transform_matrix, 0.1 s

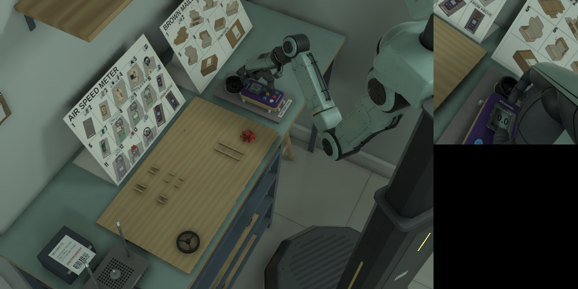R 603 59 839, -6 4 -100, 86 52 -3, 30, tips 22 22 129, 22 89 130, 8 54 83, -13 50 74. Base. Camera -491 779 2288, 52 -27 -81, -47 -88 -1
matrix: -0.514 0.856 -0.056 0.603 0.855 0.516 0.041 0.059 0.064 -0.027 -0.998 0.839; gripper: 0.030; thumb: 0.022 0.022 0.129; index: 0.022 0.089 0.130; middle: 0.008 0.054 0.083; ring: -0.013 0.050 0.074
base: 0.000 0.000 0.000

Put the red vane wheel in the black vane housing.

matrix: -0.514 0.856 -0.056 0.603 0.855 0.516 0.041 0.059 0.065 -0.027 -0.998 0.839; index: 0.022 0.089 0.131; middle: 0.008 0.053 0.089; ring: -0.013 0.048 0.079
